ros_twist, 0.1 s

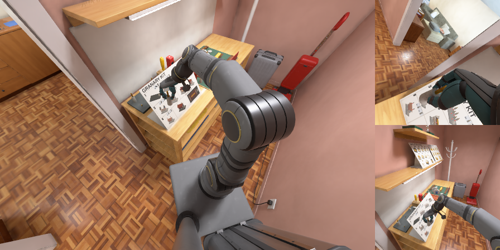R 433 117 291, 0 -1 -100, 43 90 0, 14, tips 13 27 105, 17 55 105, 4 52 105. Base. Head -15 58. Camera 5 143 715, 51 -14 -85, -26 -97 0

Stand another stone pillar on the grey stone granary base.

twist: {linear: {x: 0.000, y: -0.016, z: 0.002}, angular: {x: 0.00, y: 0.00, z: 0.00}}
gripper: {position: 0.000}
thumb: {thumb_x: 0.000, thumb_y: 0.000, thumb_z: 0.000}
index: {index_x: 0.000, index_y: 0.000, index_z: 0.000}
middle: {middle_x: 0.000, middle_y: 0.000, middle_z: 0.000}
cmd_vel: {linear: {x: 0.005, y: 0.057}, angular: {z: -0.10}}
head: {pan: 0.00, tilt: 0.00}
